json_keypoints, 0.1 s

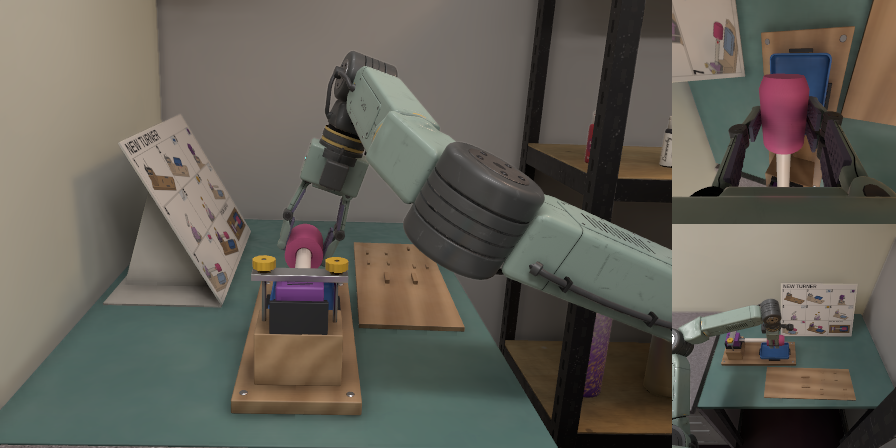R 727 -232 116, 31 2 -95, -95 -9 -31, 52. Base. Camera 635 629 392, 5 -96 -27, -100 -7 3
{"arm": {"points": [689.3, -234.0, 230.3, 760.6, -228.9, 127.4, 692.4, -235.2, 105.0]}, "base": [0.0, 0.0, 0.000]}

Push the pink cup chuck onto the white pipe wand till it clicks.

{"arm": {"points": [688.5, -217.5, 230.4, 753.8, -212.4, 125.5, 696.9, -217.9, 107.0]}, "base": [0.1, -0.2, -0.001]}
